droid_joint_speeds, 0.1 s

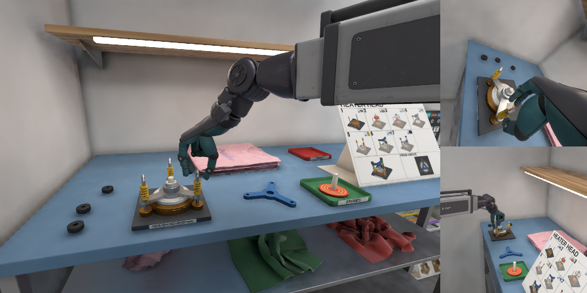R joints -36 85 21 13 -50 -22, 511 389 108, 0 0 -100, 61 79 0, 34, tips 15 23 122, 23 72 123, 7 72 123, -9 31 78, -19 32 70. Torso joints 715. Base. Camera 68 422 291, 95 -18 -26, -18 -98 2

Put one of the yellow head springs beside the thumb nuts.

[0.02, -0.10, 0.005, 0.03, 0.09, -0.05, 0.72, 0.000, 0.000, 0.000, 0.000, 0.000, 0.000, 0.000, 0.000, 0.000, 0.000, 0.000, 0.000, 0.000, 0.000, 0.000, 0.000, 0.000, 0.000, 0.00]
